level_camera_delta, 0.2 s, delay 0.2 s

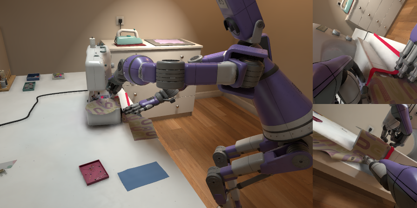R -52 579 1047, -27 95 -16, -93 -30 -21, 30, tips 56 104 74, 27 143 98, 5 155 100, -17 147 95. L -210 452 1027, -42 90 -12, 26 0 -96, 3, tips 18 -34 107, 18 -60 108, 6 -43 74, -10 -40 66. Camera 1277, 2 42 91, 100 -4 0

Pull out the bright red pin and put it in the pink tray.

R501504501500500498499t500500501i501502496m499497504r500496504 L500502501500500500499t500500500i500500500m499500500r500500500
